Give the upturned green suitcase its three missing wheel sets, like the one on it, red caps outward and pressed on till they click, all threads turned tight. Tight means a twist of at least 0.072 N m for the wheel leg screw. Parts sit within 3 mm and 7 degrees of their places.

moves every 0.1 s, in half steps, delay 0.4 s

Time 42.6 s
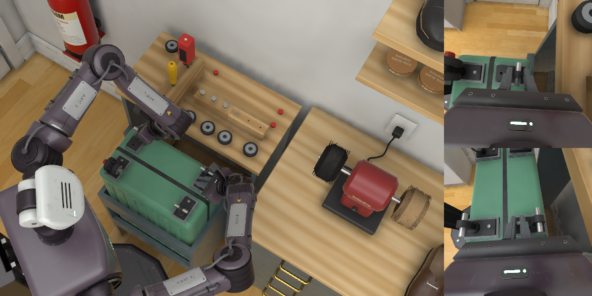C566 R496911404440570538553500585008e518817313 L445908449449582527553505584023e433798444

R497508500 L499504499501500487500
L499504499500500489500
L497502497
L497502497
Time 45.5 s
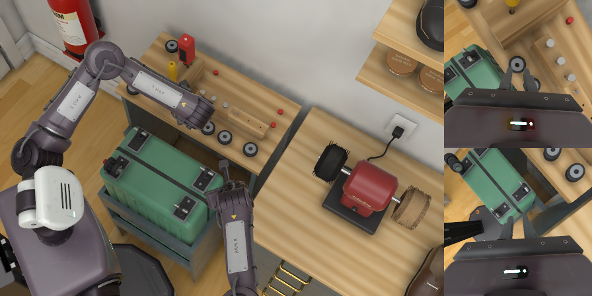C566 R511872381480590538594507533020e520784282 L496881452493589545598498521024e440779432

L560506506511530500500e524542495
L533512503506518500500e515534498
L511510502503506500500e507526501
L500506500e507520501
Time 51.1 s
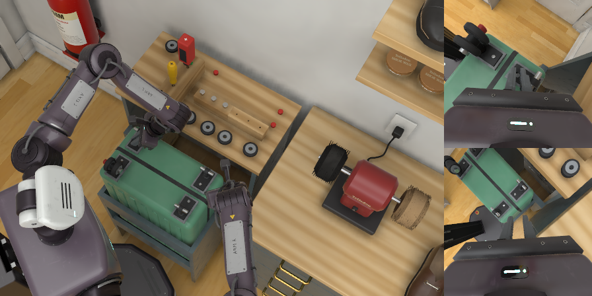C566 R511872381481590538595507532020e520784282 L440910440443582502505500600008e430799446

L500498497
L501496496
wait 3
L493502499
L489504498501498501500
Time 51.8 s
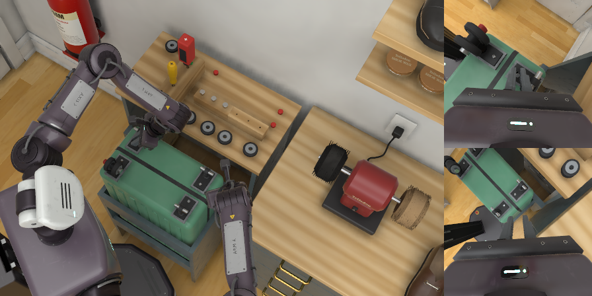C566 R511872381481590538595507532020e520784282 L441910439443582502505500600008e430799446

L489504498
L490504496
L491506498
L496506499
L499506499
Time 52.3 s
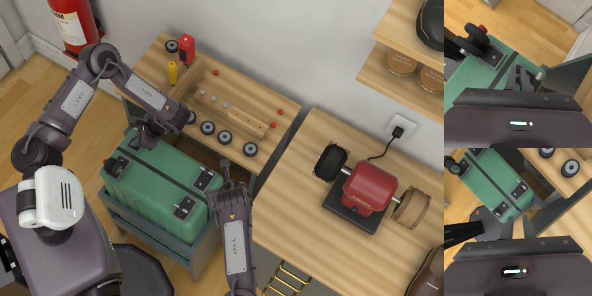C566 R511872381481590538595507532020e520784282 L440910439442582502504500600008e430799447

L500506497
L500508497
L499508499
L500506497
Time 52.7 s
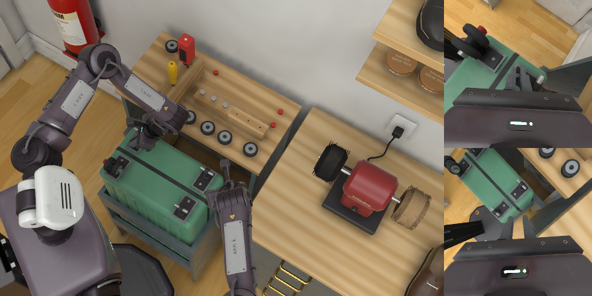C566 R511872381481590538595507532020e520784282 L438912439442582502504500600008e430800447

hold
hold
L500506497500500497512
hold
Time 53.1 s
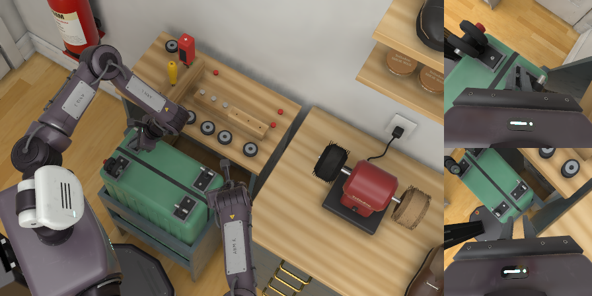C566 R511872380481590538595507532020e520784282 L439913439442581502504500600008e430801447

hold
L500506497499500499500
hold
hold
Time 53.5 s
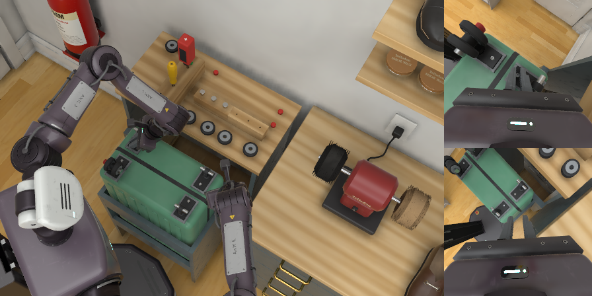C566 R511872380481590538595507532020e520784282 L439913439442581503504499600008e430801447

L499498501
L500490500
L503478503
L505460510498500496500
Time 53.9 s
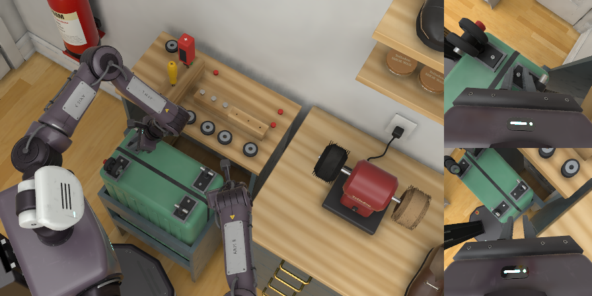C566 R511872380481590538595507532020e520784282 L439914439442582502504500600019e430802447

L507442522495502490540
L506428549489506479540e429446519
L502424572485510470540e395444523
L505424589480512460540e375464521
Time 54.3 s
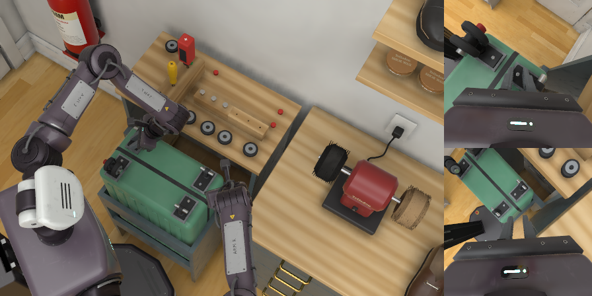C566 R511872381481590538595507532020e520784282 L439910440443582502504501600020e428799447

L510424599478514456540e375488515
L518426598480516454528e396506507
L528428594482516451500e425512502
L538430586484516453500e453516501
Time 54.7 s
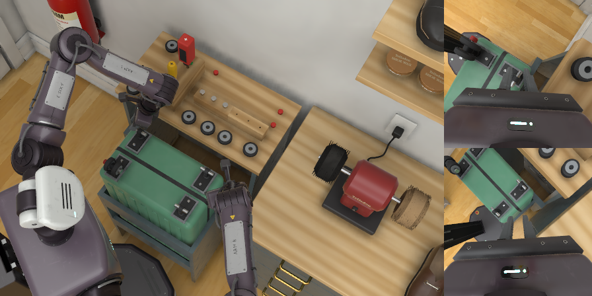C566 R511872381481590538595507532020e520784282 L441893455463593495512510599038e405788452

L544432579485516451500
L551438574486516450500
L561438572489516450500
L569442566491516448500
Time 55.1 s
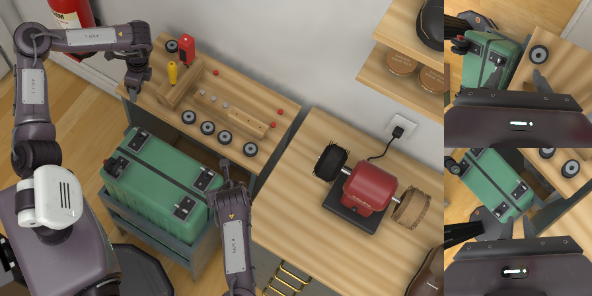C566 R511872381481590538595507532020e520784282 L447878476498598483529517594066e386791453

L575446558492514449500
L574458546495512455500
L569472534497510462500
L550490516496506475500
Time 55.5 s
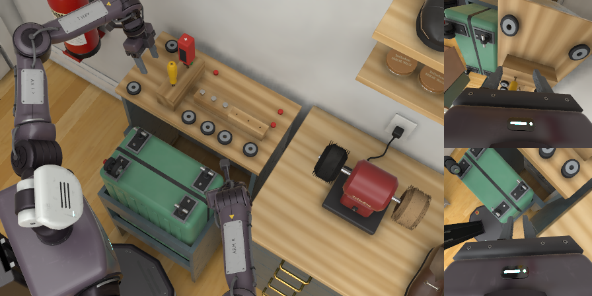C566 R511872381481590538595507532020e520784282 L461864493532590471546512588066e390791454

L533502500498502487500
L517506494500500494500
L505504494
hold
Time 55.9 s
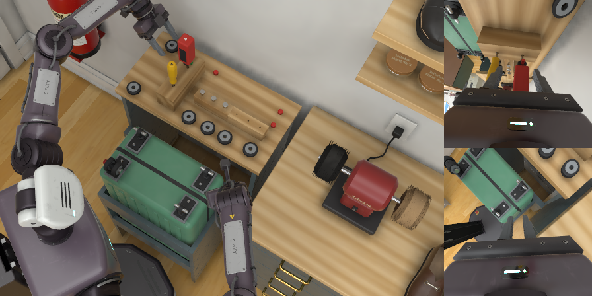C566 R511872381481590538595507532020e520784281 L475858501553577464554502584066e402794454

hold
hold
hold
hold
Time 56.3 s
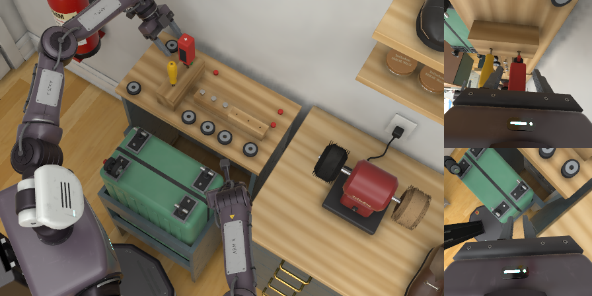C566 R511872381481590538595507532020e520784281 L478860501555575464555500584066e402795454

L497498492
hold
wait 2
L508498491
L518500484
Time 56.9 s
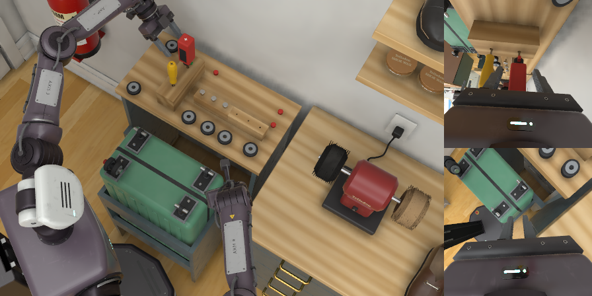C566 R511872381481590538595507532020e520784281 L477860501555575464554500584066e401795455

L526504478501500499500
L531504475
L534504474
L533504476500498500500
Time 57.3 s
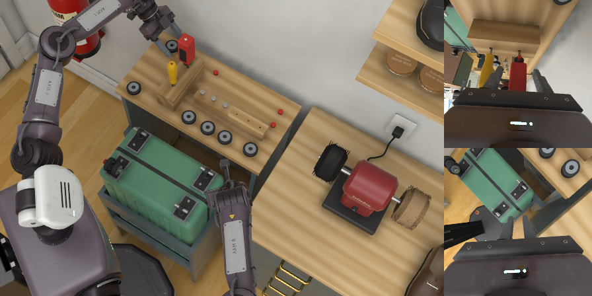C566 R511872381481590538595507532020e520784281 L480860499555575464555500584066e402795455

L522502482
L508500491
L500498494
hold
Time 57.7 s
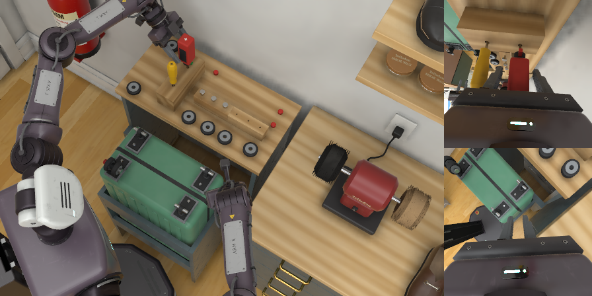C566 R511872381481590538595507532020e520784281 L487862495555575464554500584066e402797455

hold
L500498497501500499460
L500498497501500499460
L498498496500500500460
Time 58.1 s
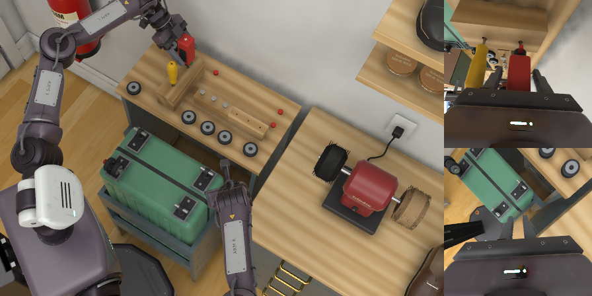C566 R511872381481590538595507532020e520784281 L488862494556575465554500584066e402798455

hold
L498496496500500500460
L498498496500500500460
L498498496500500500490
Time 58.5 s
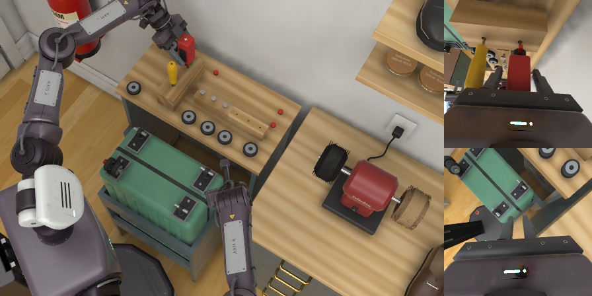C566 R511872381481590538595507532020e520784281 L488862494556575465554500584058e401798455

L498498496500500500490
L498498496500500500490
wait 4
L498486496
L498474496
L498450496
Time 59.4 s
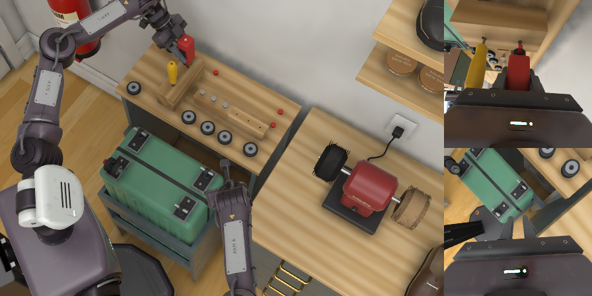C566 R511872381481590538595507532020e520784281 L488862494556575465554500584042e402798455

L498432493
L500424489
L505426480501504501500
L516442453501510501500
L531464422503514503500
